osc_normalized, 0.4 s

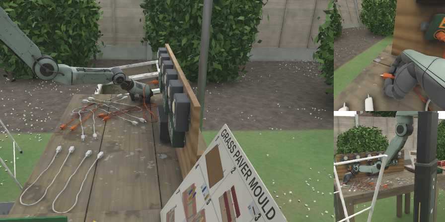R 824 -11 0, 28 43 -86, 88 -47 5, 11, tips 23 35 129, 23 78 130, 8 52 90, -13 48 79. Base. Camera -85 -1376 613, 58 72 -38, 79 -62 3

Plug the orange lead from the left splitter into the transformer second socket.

[0.003, 0.001, -0.026, 0.002, 0.004, 0.004, 0.81, 0.000, 0.000, -0.006, 0.000, 0.000, 0.000, 0.000, 0.000, 0.000, 0.000, 0.000, 0.000, 0.000, 0.000, 0.000]
